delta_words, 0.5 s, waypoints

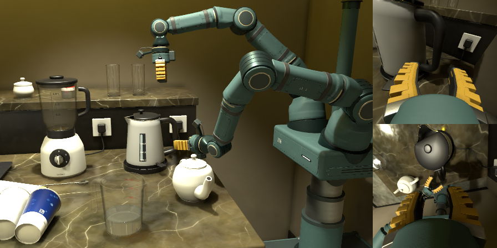R -95 172 1406, 6 98 -19, 3 18 98, 45. L -5 420 1356, -64 17 75, 76 0 65, 55. Camera 533, 0 25 97, 100 -1 0

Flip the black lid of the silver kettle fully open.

R left 47 down 45 near 24 tipaway 10 ccw 11 tipleft 8 close 2 L near 1 tipaway 0 close 1
